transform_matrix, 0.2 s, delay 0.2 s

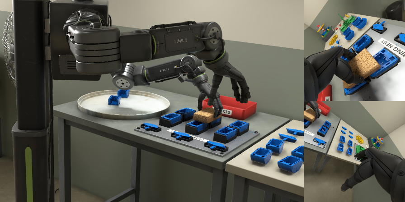R 449 -311 252, 0 0 -100, 91 42 0, 81, tips 13 -10 103, 18 89 104, 3 90 105, -11 90 102, -24 88 86. L 517 154 71, 0 0 -100, -74 67 0, 56, tips 12 -5 104, 20 -73 106, 5 -73 105, -9 -36 47, -18 -35 43. Base. Camera 144 -1395 553, 10 96 -27, 100 -9 4
right matrix: -0.418 0.909 0.003 0.449 0.909 0.418 0.002 -0.311 0.000 0.004 -1.000 0.252; gripper: 0.081; thumb: 0.013 -0.010 0.103; index: 0.018 0.089 0.104; middle: 0.003 0.090 0.105; ring: -0.011 0.090 0.102; little: -0.024 0.088 0.086
left matrix: -0.668 -0.744 0.004 0.517 -0.744 0.668 -0.002 0.154 -0.001 -0.004 -1.000 0.071; gripper: 0.056; thumb: 0.012 -0.005 0.104; index: 0.020 -0.073 0.106; middle: 0.005 -0.073 0.105; ring: -0.009 -0.036 0.047; little: -0.018 -0.035 0.043
base: 0.000 0.000 0.000

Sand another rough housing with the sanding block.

right matrix: -0.418 0.909 0.003 0.449 0.909 0.418 0.002 -0.312 0.001 0.003 -1.000 0.251
left matrix: -0.669 -0.744 0.003 0.478 -0.744 0.669 -0.004 0.112 0.001 -0.005 -1.000 0.062; gripper: 0.040; thumb: 0.018 -0.051 0.090; index: 0.018 -0.050 0.103; middle: 0.004 -0.050 0.099; ring: -0.009 -0.035 0.047; little: -0.018 -0.034 0.044
